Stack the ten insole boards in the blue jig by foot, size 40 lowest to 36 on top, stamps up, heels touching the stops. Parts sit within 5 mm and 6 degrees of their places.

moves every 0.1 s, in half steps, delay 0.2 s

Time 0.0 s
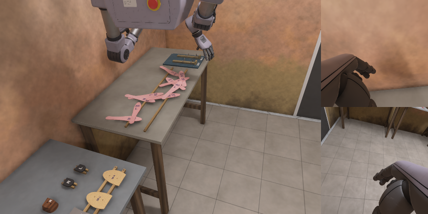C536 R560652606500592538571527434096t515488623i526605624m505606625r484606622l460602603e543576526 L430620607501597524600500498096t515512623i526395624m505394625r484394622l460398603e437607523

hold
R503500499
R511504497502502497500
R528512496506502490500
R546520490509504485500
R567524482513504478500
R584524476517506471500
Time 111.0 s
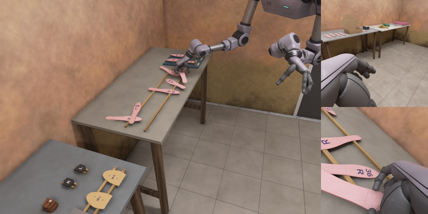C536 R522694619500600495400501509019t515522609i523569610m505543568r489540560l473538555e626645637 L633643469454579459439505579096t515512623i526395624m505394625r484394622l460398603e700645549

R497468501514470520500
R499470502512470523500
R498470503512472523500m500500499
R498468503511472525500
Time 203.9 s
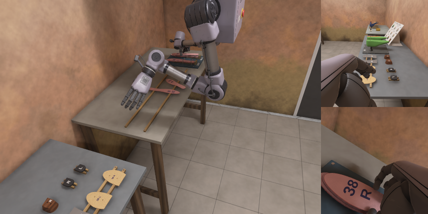C536 R532699710495600504549499587021t515522608i523571609m505544568r488541560l473539555e579636628 L449643473439579504514505599096t515512623i526395624m505394625r484394622l460398603e552645481

R505502499
hold
R505502499
hold
hold
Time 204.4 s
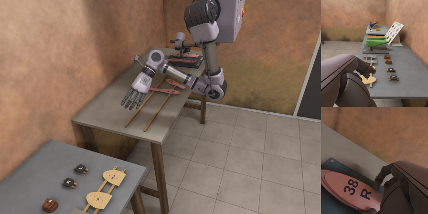C536 R532699709495600505549498587021t515522608i523571609m505544568r488541560l473539555e579636627 L449643473439579504514505599096t515512623i526395624m505394625r484394622l460398603e552645481

Rt500501500i500499500
Rt499500500i500499500
Rt500499500i500501500
hold
Rt500498500i500502500
Rt500498500i500502500
Rt500495500i501505500
Rm500500503r500499503l500499502
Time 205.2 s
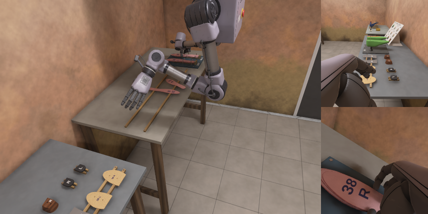C536 R533700709495600504549498587023t515520608i523572609m505544568r488541560l473539555e580636627 L449643473439579504514505599096t515512623i526395624m505394625r484394622l460398603e552645481

Rm500500504r500499504l500499503
Rm500500505r500499505l500499503
R500496500l500500502
R500492500r500500502
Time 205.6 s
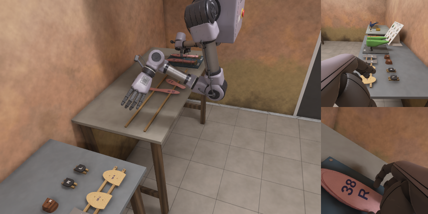C536 R533700709495600504549498587029t515516608i524577609m505544571r489540563l473538557e580636627 L449643473439579504514505599096t515512623i526395624m505394625r484394622l460398603e552645481

R500480500m500500501l500500501
R500462500
R499448495499494497500
R497446486501486494500
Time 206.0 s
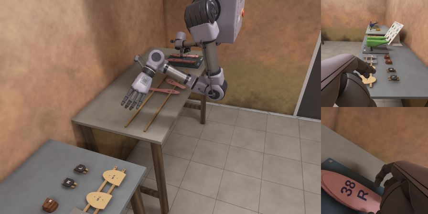C536 R533698709495600505549498587030t515516608i524577609m505544574r489540566l473538559e581636628 L449643473439579504514505599096t515512623i526395624m505394625r484394622l460398603e552645481

R494456475503478490500
R490470466504470486500
R489480463505466484500
R489482461508464484500
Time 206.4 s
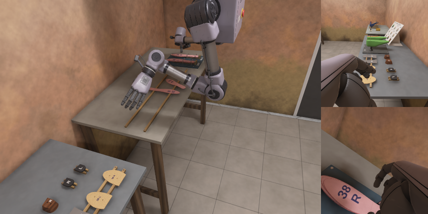C536 R532687706499600506541495591030t515516608i524577609m505544574r489540566l473538559e586636628 L449643473439579504514505599096t515512623i526395624m505394625r484394622l460398603e552645481

R490484462509466485500
R490484462509466485500
R490482459510464487500
R490482459510464487500
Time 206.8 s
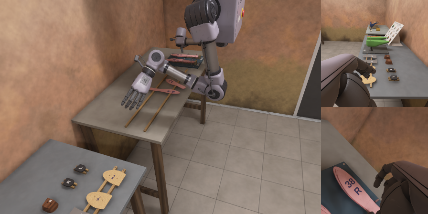C536 R530683698509599513513486598030t515516608i524577609m505544574r489540566l473538559e592639621 L449643473439579504514506599096t515512623i526395624m505394625r484394622l460398603e552645481

R491484460512464488500
R491484460513464489500
R492484458513464489500
R492484458513464489500
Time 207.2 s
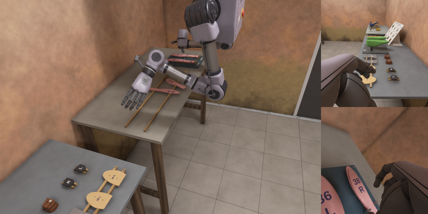C536 R528679690513596524486478596030t515516608i524577609m505544574r489540566l473538559e598640613 L449643473439579504514506599096t515512623i526395624m505394625r484394622l460398603e552645481

R491482460514464492500
R491484460516466493500
R493484461516466493500
R492484458516464496500
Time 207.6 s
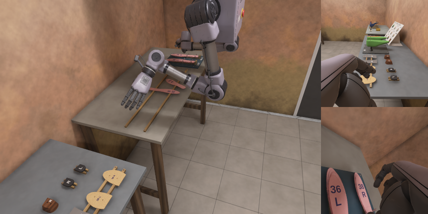C536 R527675682513592537460470587030t515516608i524577609m505544574r489540566l473538559e605641605 L449643473439579504514505599096t515512623i526395624m505394625r484394622l460398603e552645481

R493482461516464496500
R496484460515464498500
R493484461517464499500
R495486462517464499500
